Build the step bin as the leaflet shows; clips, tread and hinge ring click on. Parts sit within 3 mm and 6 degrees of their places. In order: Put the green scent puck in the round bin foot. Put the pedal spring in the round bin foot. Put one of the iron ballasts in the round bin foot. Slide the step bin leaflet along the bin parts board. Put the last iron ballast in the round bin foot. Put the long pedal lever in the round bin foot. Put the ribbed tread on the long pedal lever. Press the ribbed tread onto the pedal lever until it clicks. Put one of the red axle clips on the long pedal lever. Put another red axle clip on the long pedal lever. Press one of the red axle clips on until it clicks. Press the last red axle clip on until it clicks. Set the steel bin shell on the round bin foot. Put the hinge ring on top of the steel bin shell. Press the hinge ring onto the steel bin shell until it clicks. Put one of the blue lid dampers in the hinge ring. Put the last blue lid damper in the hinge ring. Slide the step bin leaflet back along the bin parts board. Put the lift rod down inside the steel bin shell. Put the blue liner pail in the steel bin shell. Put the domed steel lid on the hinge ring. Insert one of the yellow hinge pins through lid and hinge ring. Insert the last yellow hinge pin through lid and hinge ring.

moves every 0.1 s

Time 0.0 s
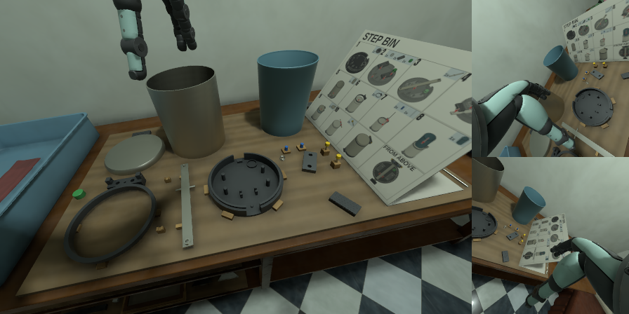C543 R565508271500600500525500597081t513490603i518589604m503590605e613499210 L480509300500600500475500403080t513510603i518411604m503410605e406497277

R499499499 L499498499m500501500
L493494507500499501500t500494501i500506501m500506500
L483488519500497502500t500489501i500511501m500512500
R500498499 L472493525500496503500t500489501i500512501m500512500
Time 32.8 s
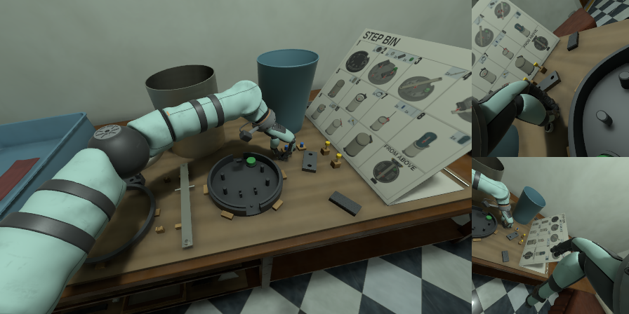C543 R565507270500600500525500597081t513490603i518589604m503590605e612499209 L524593346500600500400500509000t513465603i518456604m503454604e445545305

Lt501498499i500501500m500499501
Lt500504500i500495501m500494501
Lt500513501i500487501m500488501
Lt500517502i500485501m500486501
Lt500514501i500487500
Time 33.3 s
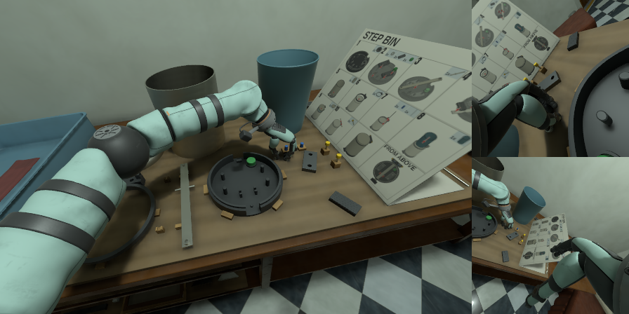C543 R565507270500600500525500597081t513490603i518589604m503590605e612499209 L525593346500600500400500509016t513474604i518447605m503445605e445545305

Li500491500
Lt500505500
Lt500502500i500499500
Li500501500
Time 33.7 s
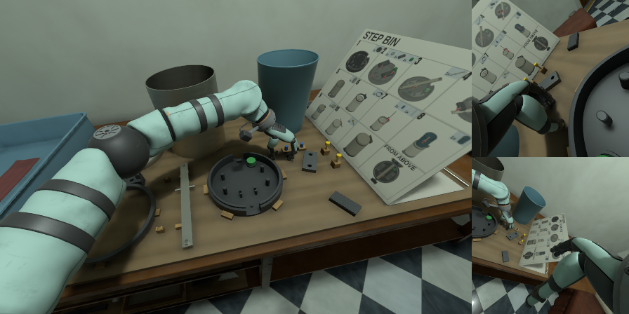C543 R565507270500600500525500597081t513490603i518589604m503590605e612499209 L525593346500600500400500509030t513482604i518439605m503440605e445545305

Lm500498500
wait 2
L499487499
L499475499m500501500
L499473498m500501500
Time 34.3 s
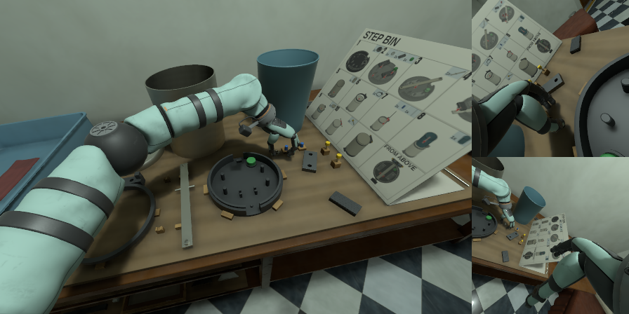C543 R565507270500600500525500597081t513490603i518589604m503590605e612499209 L524588346500600500400500509031t513482605i518439605m503439605e445543305

L500478497
L499487498
L499495499
hold
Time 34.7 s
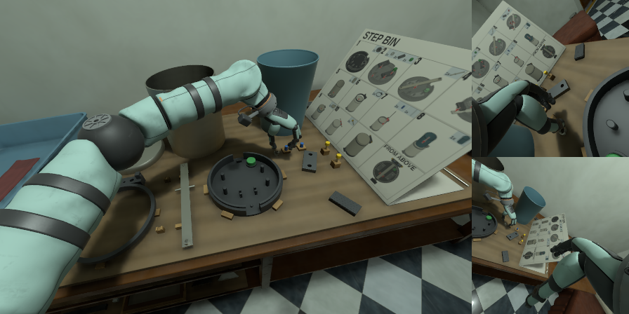C543 R565507270500600500525500597081t513490603i518589604m503590605e612499209 L525582346500600500400500509030t513482605i518439605m503439605e445540305

hold
L499497498500494500500
L499496498500487500500e492491499
L498496499500484500500
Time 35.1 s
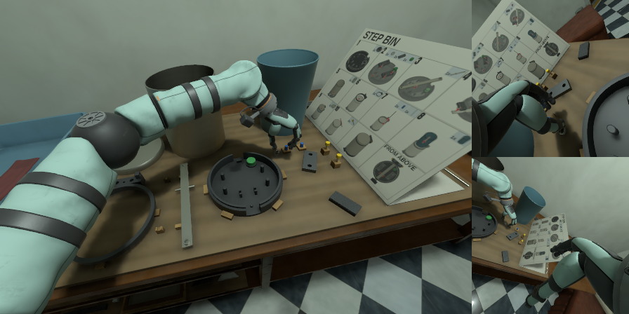C543 R565507270500600500525500597081t513490603i518589604m503590605e612499209 L525582346500600500400500499030t513482605i518439605m503440605e443538304

L498496499500483500500
L499498499500482499500
L499499500501482499500
L498499500500482500500
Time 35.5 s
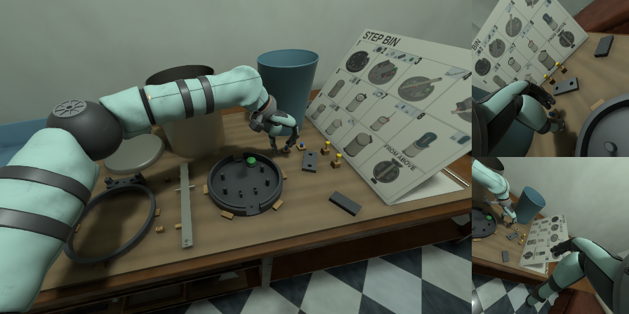C543 R565507270500600500525500597081t513490603i518589604m503590605e612499209 L524581346500600500404500472030t513482605i518439605m503440605e438532304

L498498501500482500500
L499498501500482500500
L498498501500482500500e505484496
L498498502500482500500
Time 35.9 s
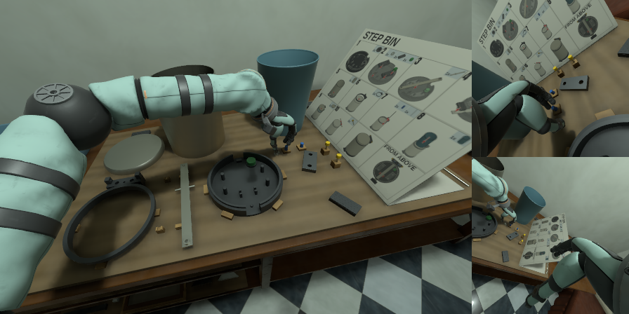C543 R565507270500600500525500597081t513490603i518589604m503590605e612499209 L524581347500600500415500447030t513482605i518439605m503440605e439525302

L498498502500483500500
L498499501500482500500
L498499502500482501500
L498498502500482500500
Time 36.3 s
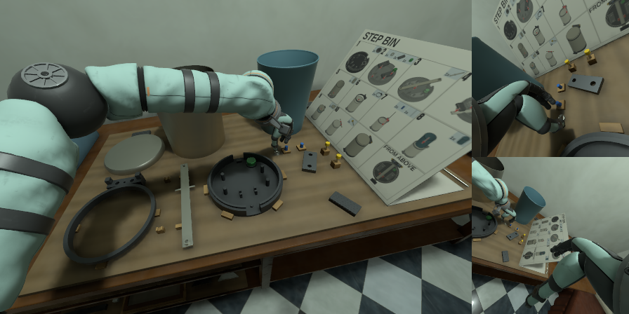C543 R565508270500600500525500597081t513490603i518589604m503590605e612499209 L523582348500600500433500426030t513482605i518439605m503440605e442519300

L499498502501482500500
L499499502501482500500e517491496
L498499502500482500500
L498498501500482500500
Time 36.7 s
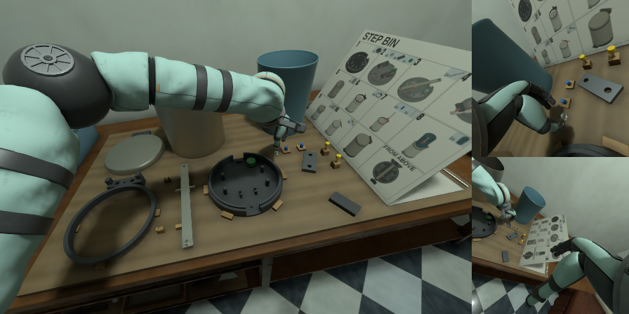C543 R565508270500600500525500597081t513490603i518589604m503590605e612499209 L523582350500600500453500412030t513482605i518439605m503440605e448515298

L498498501500482500500
L498499501500482500500
L499499501500482500500
L499499501500482501500
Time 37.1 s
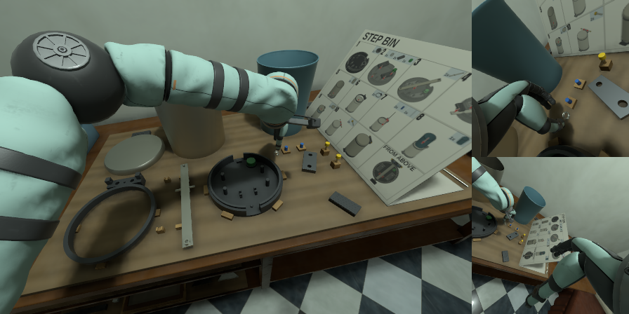C543 R565508270500600500525500597081t513490603i518589604m503590605e612499209 L523582351500600500483500402030t513482605i518439605m503440605e454513296

L499498500500483501500
L499498500501484500500
L498499500501485500500e519502496
L498500499500488500500
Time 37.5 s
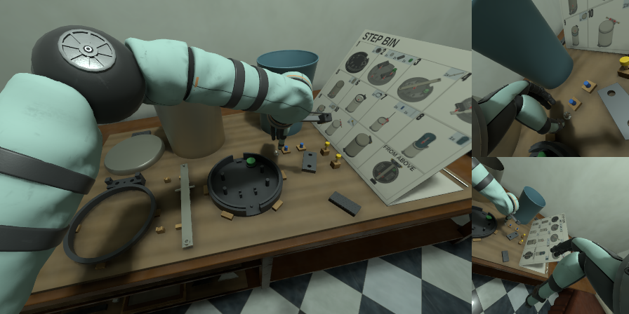C543 R565508270500600500525500597081t513490603i518589604m503590605e612499209 L523582351500600500508500400030t513482605i518439605m503440605e462512294

L499500499500491500500
L499499499500495500500
hold
hold
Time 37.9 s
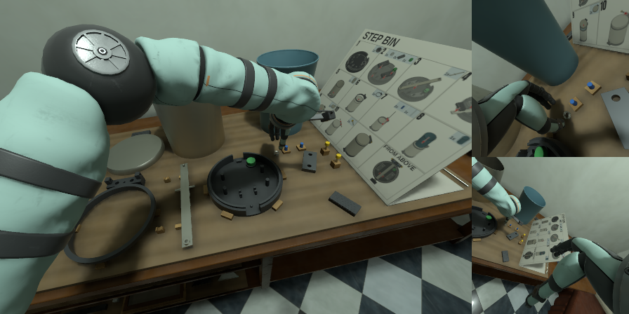C543 R565508270500600500525500597081t513490603i518589604m503590605e612499209 L523582351500600500517500401030t513482605i518439605m503440605e464512293

L499508501
L500517503
L500518502
L499516501
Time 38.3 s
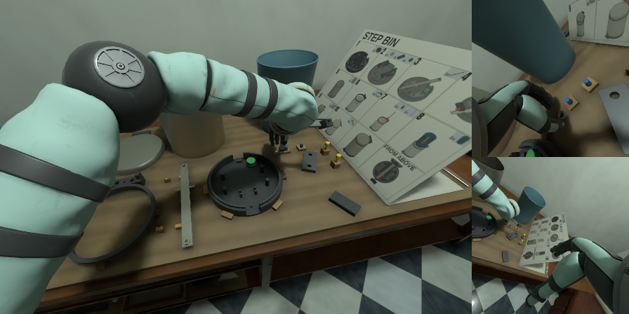C543 R565508270500600500525500597081t513490603i518589604m503590605e612499209 L523587352500600500516500401030t513482605i518439605m503440605e466516294

L499514499
L499512499
L498506499
Lt500499500
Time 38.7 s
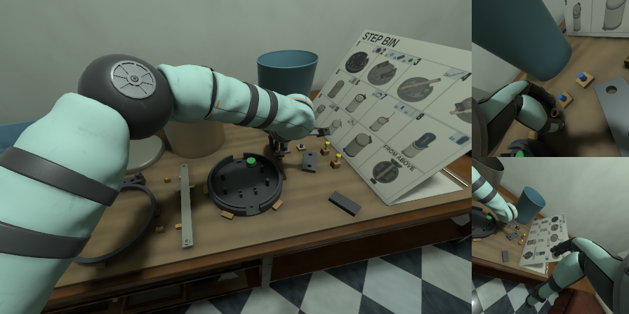C543 R565508270500600500525500597081t513490603i518589604m503590605e612499210 L523593353500600500516500401030t513482604i518439605m503440605e466519296

hold
hold
L499501500
L499500500
L498499499m500499500
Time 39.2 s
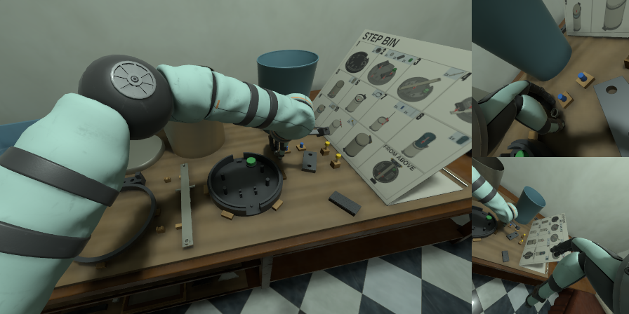C543 R565508271500600500525500597081t513490603i518589604m503590605e612499210 L523593353500600500516500401030t513482605i518440605m503440605e466519295

hold
hold
hold
Lt500495500i500504500m500505500
hold
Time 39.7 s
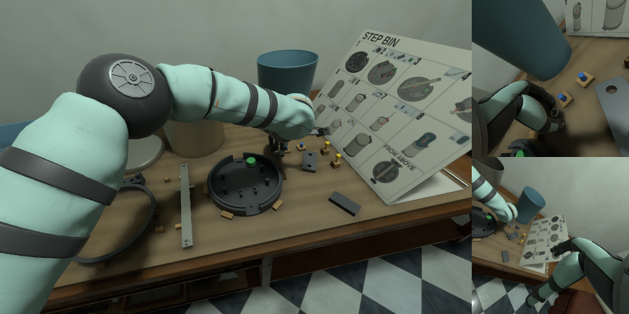C543 R565508270500600500525500597081t513490603i518589604m503590605e612499209 L523593352500600500516500401030t513482605i518440605m503440605e466518295

Lt500495500i500504500m500505500
Lt500494500i500504500m500505500
Lt500494499i500504500m500505500
Lt500493499i500504500m500505500
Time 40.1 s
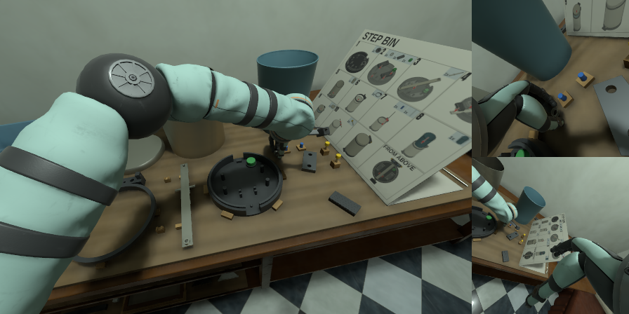C543 R565508270500600500525500597081t513490603i518589604m503590605e612499210 L523593352500600500516500401020t513479605i518446605m503447605e466518295

Lt500493499i500505500m500505500
Li500505500m500505500
Lt500494500i500505500m500505500
Lt500494500i500505500m500505500
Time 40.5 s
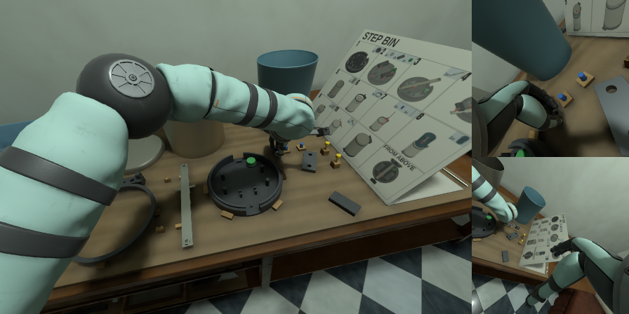C543 R565508270500600500525500597081t513490603i518589604m503590605e612499210 L523593352500600500516500401011t513476605i518451605m503452606e466518295

Lt500498500i500505500m500505500
L499500500t500495498i500502499m500501499
Lt500491497i500503498m500501498
Lt501488497i499504498
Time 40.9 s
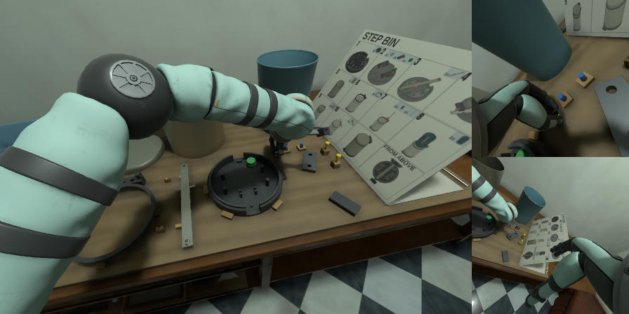C543 R565508270500600500525500597081t513490603i518589604m503590605e612499210 L523593352500600500516500401010t513475605i518453605m503453605e466518295

Lm500502499
hold
Lm501503499
hold
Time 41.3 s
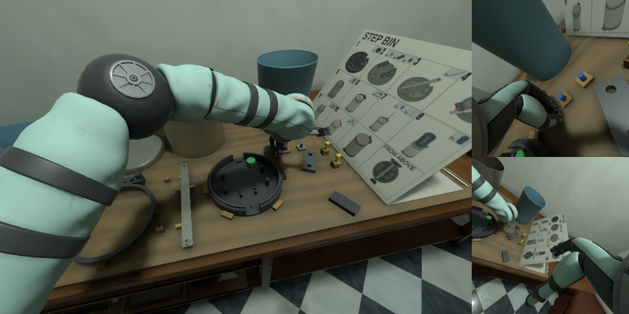C543 R565508270500600500525500597081t513490603i518589604m503590605e612499210 L523593352500600500516500401009t513474605i517452605m503453605e466518295

hold
Lt500495499i500503499m500502499
Lt500499500i500499500m499500500
Lt500501500m499499500
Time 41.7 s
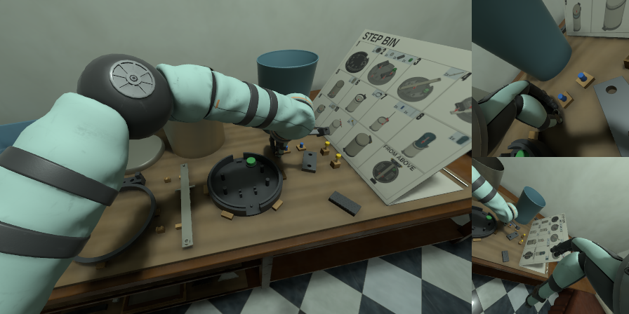C543 R565508270500600500525500597081t513490603i518589604m503590605e612499210 L523593353500600500516500401010t513475605i517451605m503453605e466518295

Lt500502500i500498500m500498500
Lt500503500i500498500m500497500
Lt500503500i500497500m500497500
Lt500509500i500490500m500490500
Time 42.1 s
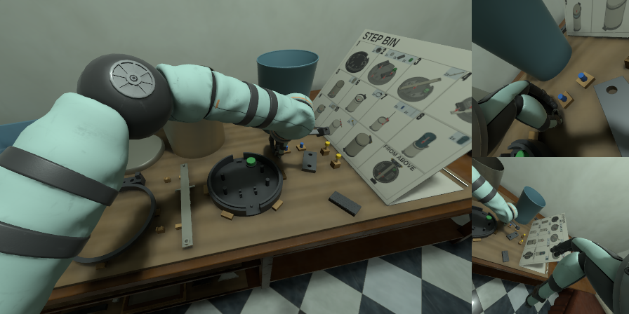C543 R565508270500600500525500597081t513490603i518589604m503590605e612499209 L523593353500600500516500401014t513476605i517449605m503449605e466518295

Lt500512500i500487500m500489500
Lt500512499i500486499
Lt500510499i500490499
Li500493499
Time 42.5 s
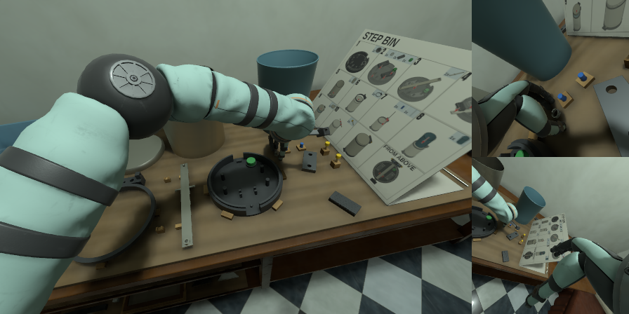C543 R565508270500600500525500597081t513490603i518589604m503590605e612499209 L523593352500600500516500401036t513487604i517436605m503441605e466518295

Lt500498500i500501500
Lt500494501i500505501m501497501
hold
Lt500495501
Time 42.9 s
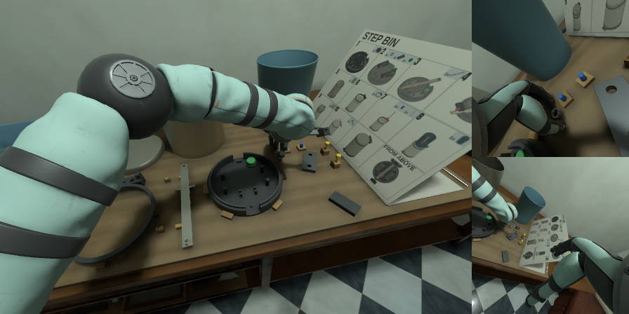C543 R565508270500600500525500597081t513490603i518589604m503590605e612499209 L523593352500600500516500401034t513485605i517437605m504440605e466518295

Lt500496500i500501500m500501500
Lt501492498i500503499m500503499
Lt501490498i500504499
hold
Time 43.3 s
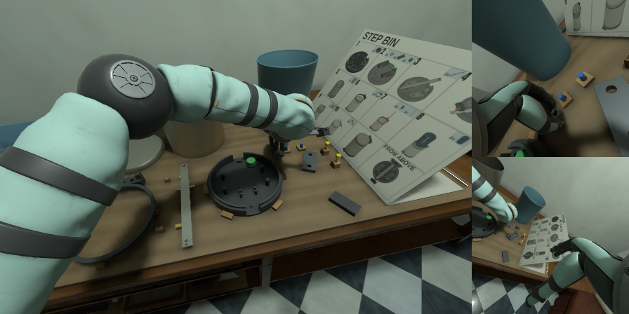C543 R565508270500600500525500597081t513490603i518589604m503590605e612499209 L523593352500600500516500401026t513480604i517440605m504441605e466518295

Lt499503501i500499501m500498501
hold
Li501497501
hold
Lt500495500i500505500m500505500
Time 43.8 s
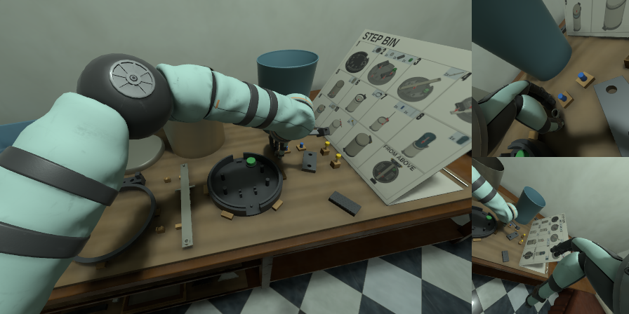C543 R565508270500600500525500597081t513490603i518589604m503590605e612499209 L523593353500600500516500401028t513481605i518440605m504440605e466518295

Li500505500
Lt500494500i500506500m500506500
Lt500495500i500506500m500506500
Lt500496500i500507500
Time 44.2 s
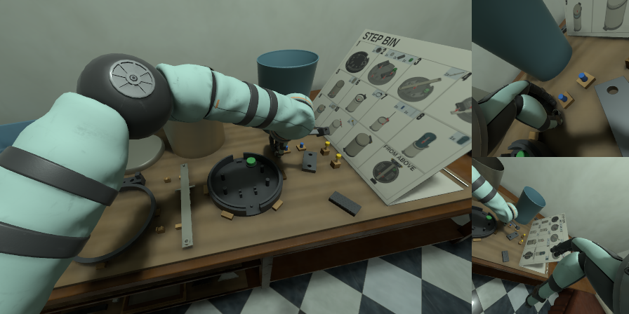C543 R565508270500600500525500597081t513490603i518589604m503590605e612499209 L523593353500600500516500401018t513476605i518442606m504446606e466518295

Lt500498499i500504499m500501499
Lt500493498i499508498m500503499
Lt500493498i499508498
hold
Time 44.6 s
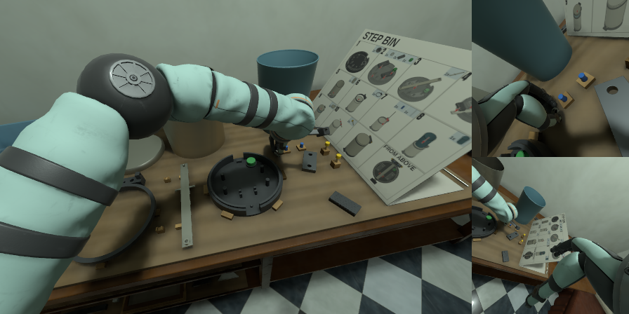C543 R565508270500600500525500597081t513490603i518589604m503590605e612499209 L523593353500600500516500401012t513472604i518446606m504448605e466518295

Lm500503499
hold
hold
L499489499
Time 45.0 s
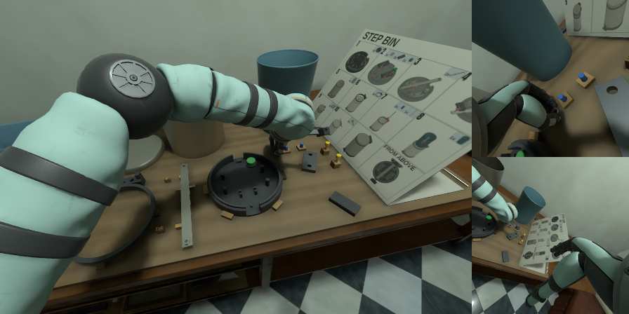C543 R565508270500600500525500597081t513490603i518589604m503590605e612499209 L523593353500600500516500401010t513471604i517448606m504449605e466518295

L498478497
L494471489500502500500e491480494
L489470479500505500500e484472492
L483479466500506500500
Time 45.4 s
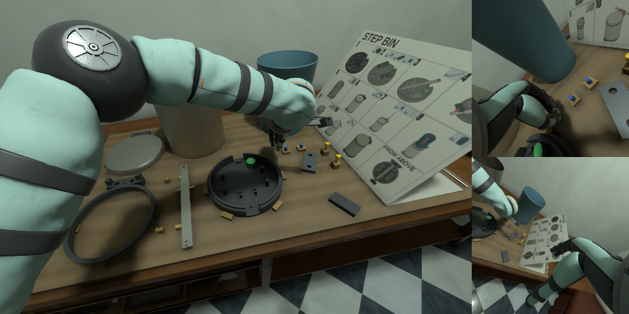C543 R565508270500600500525500597081t513490603i518589604m503590605e612499209 L521583348500600500513500401010t513471604i517448605m504449605e461509292

L478491455500506500500
L475497451500506500500
L475499450499506500500e472485494
L475499449499506500500e470490496
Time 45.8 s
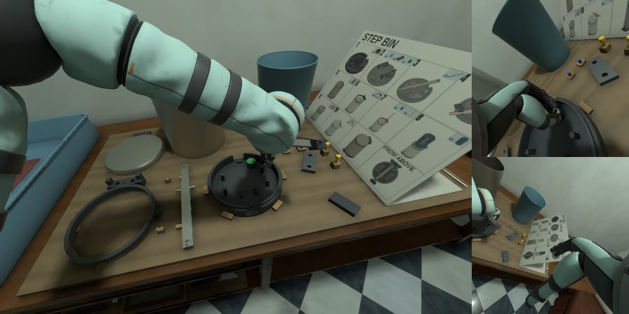C543 R565508271500600500525500597081t513490603i518589604m503590605e612499210 L511580328500600501503501400010t513471604i517448605m504449605e449498288

L475500450499506500500e471495498
L477505454499506501500e477499500
L480510461499506501500
L488517476499504500500
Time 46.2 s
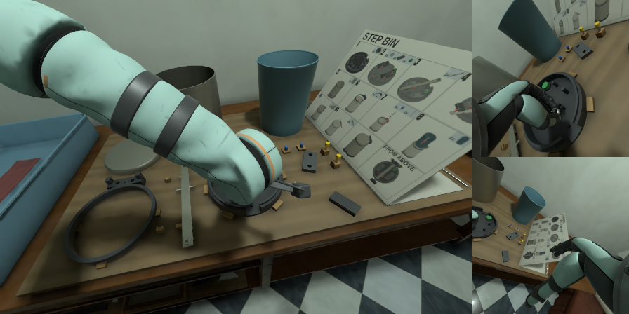C543 R565508271500600500525500597081t513490603i518589604m503590605e613499210 L502582310500600501495501400010t513471604i517448605m504449605e439495287

L496520490499503500500
L499513497
hold
hold
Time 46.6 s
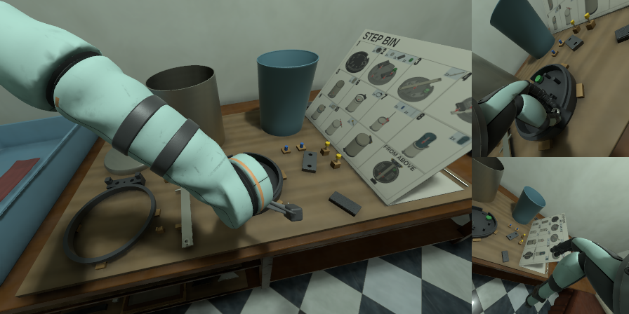C543 R565508271500600500525500597081t513490603i518589604m503590605e612499209 L500589306500600500491500400010t513471604i517448605m504449605e440498289

hold
L499502500
L499505501500500501500
L499506501
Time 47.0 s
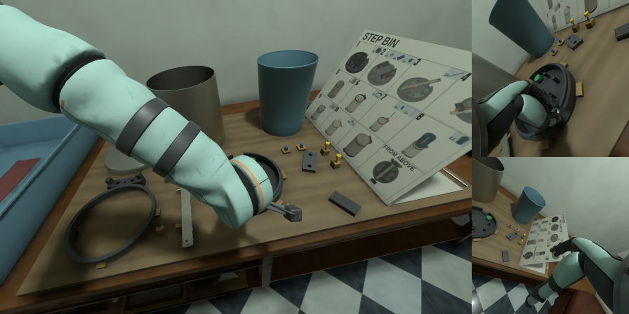C543 R565508271500600500525500597081t513490603i518589604m503590605e612499210 L500590306500600500491500400010t513471604i517448605m504449605e441499290

L499504500
L499502499
hold
hold
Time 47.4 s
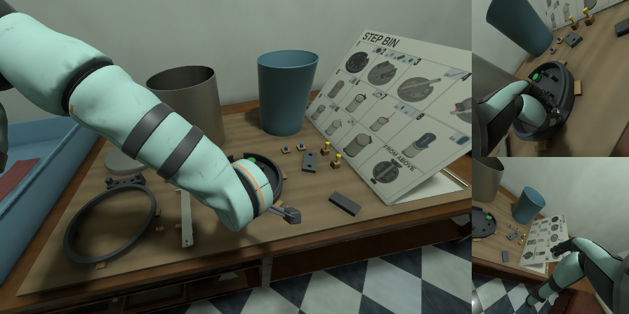C543 R565508271500600500525500597081t513490603i518589604m503590605e612499210 L500591306499600500491500400010t513471604i517448605m504449605e441500290

hold
Lt500496499i500502499
Lt500499500i500501500m500501500
Lt500501500i500499500m500499500
Lt500501500i500498500m500498500
Lt500502500i500497500m500497500
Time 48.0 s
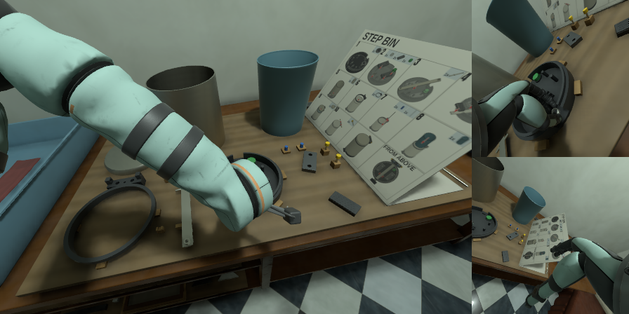C543 R565508271500600500525500597081t513490603i518589604m503590605e612499210 L500592306499600500491500400012t513473604i517448605m504448605e441500290

Lt500502500i500497500m500497500
Lt500505500i500495500m500495500
Lt500507500i500494500
Lt500507500
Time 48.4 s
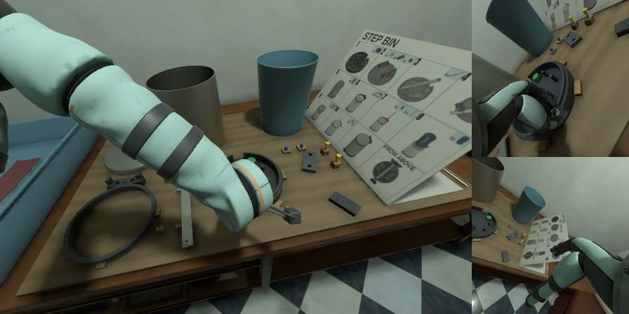C543 R565508271500600500525500597081t513490603i518589604m503590605e612499210 L500592306499600500491500400022t512478604i517443605m504443605e441500290

Lt500506500i500496500
Lt500501500
Lt500499500
hold
Li501500501
Li501501501
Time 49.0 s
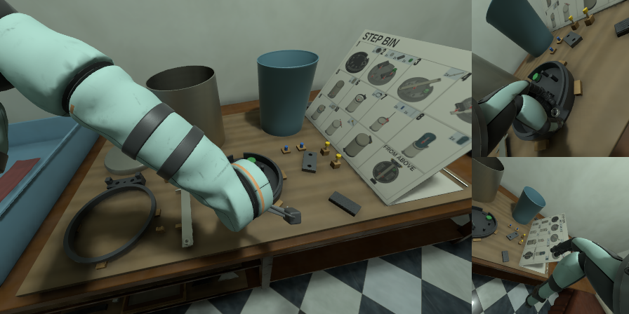C543 R565508271500600500525500597081t513490603i518589604m503590605e612499210 L500592306499600500491500400025t513480604i517440605m504443605e441500290

L499497499t500504500i501496500m500495500
L500487499t500510500i500489500m500490500
L500477500500501500500t500511500m500489500
L499479499501505500500m500492500
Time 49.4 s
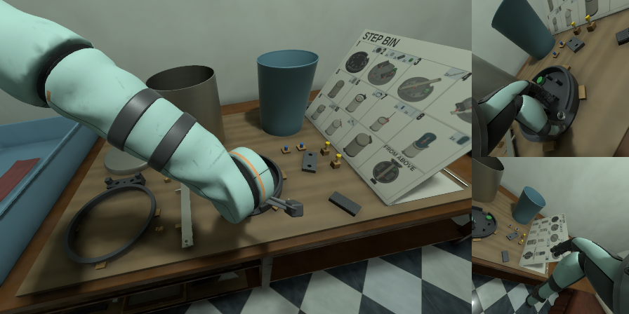C543 R565508271500600500525500597081t513490603i518589604m503590605e612499209 L500585306499600500489500401044t512488604i518431606m504433605e439497288

L499486499501510500500i500498500
L499490499501514501500
L499492499502517501500
L499494500502518501500
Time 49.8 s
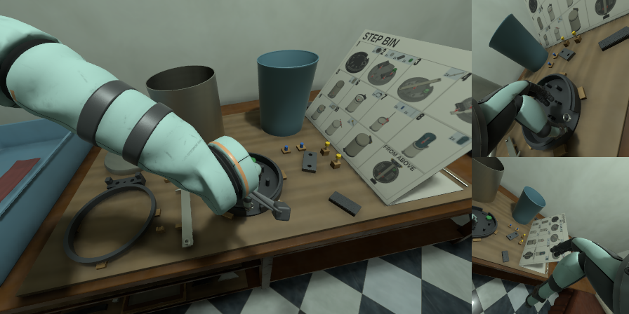C543 R565508271500600500525500597081t513490603i518589604m503590605e612499210 L500582306498600503467502406048t512491604i518430606m504431605e431497288

L500494500502518501500
L501493500501518501500
L502494501501518501500
L503495502502518501500
